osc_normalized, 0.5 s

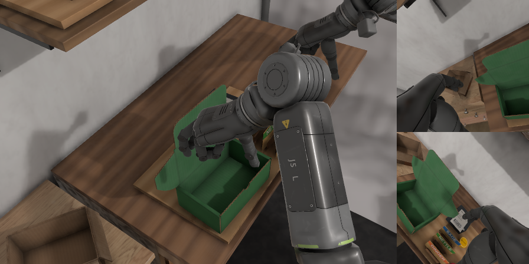R 432 -169 320, 0 0 -100, 100 0 0, 96, tips 15 -12 123, 23 106 124, 6 106 125, -10 40 66, -22 39 60. L 546 139 343, 0 0 -100, -100 0 0, 96, tips 15 12 123, 23 -106 124, 6 -106 125, -10 -40 66, -21 -39 60. Base. Camera 419 542 840, 26 -64 -72, -94 -32 -6

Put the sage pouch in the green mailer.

[0.006, 0.002, -0.002, 0.000, 0.000, 0.000, -1.00, 0.000, 0.000, 0.000, 0.000, 0.000, 0.000, 0.000, 0.000, 0.000, 0.000, 0.000, 0.000, 0.000, 0.000, 0.000, 0.006, 0.002, -0.003, 0.000, 0.000, 0.000, -1.00, 0.000, 0.000, 0.000, 0.000, 0.000, 0.000, 0.000, 0.000, 0.000, 0.000, 0.000, 0.000, 0.000, 0.000, 0.000, 0.632, -0.160, -0.178]
